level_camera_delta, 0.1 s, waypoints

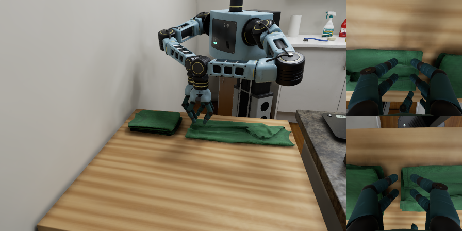R 88 510 1126, 0 100 0, 97 0 -22, 23, tips 19 -20 131, 19 20 131, -19 20 131, -19 -20 131. L 102 485 997, 1 100 0, -98 0 22, 25, tips 19 20 131, 19 -21 131, -19 -20 131, -19 20 131. Base. Camera 1425, -1 43 90, 100 2 0

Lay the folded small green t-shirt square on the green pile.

R500517500501500500501t500500500i500500500m500500500r500500500 L468518510499501501499t500500500i500500500m500500500r500499500 B500500500
